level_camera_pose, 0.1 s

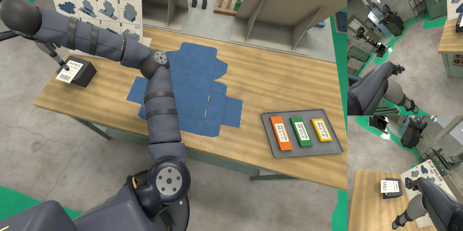R -400 429 407, 0 100 0, -57 0 82, 96, tips 15 -12 123, 21 106 124, 4 106 125, -13 107 122, -28 104 102. L -746 448 65, 0 100 0, 57 0 -82, 96, tips 15 12 123, 21 -106 124, 4 -106 125, -13 -107 122, -28 -104 102. Base. Camera 1527, -1 92 39, 100 1 0
R400607352500600500443500582096t500500500i500500500m500500500r500500500l500500500 L313612266500600500557500418096t500500500i500500500m500500500r500500500l500500500 B500500500

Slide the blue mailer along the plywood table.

L313612267500600500557500418096 B456500500
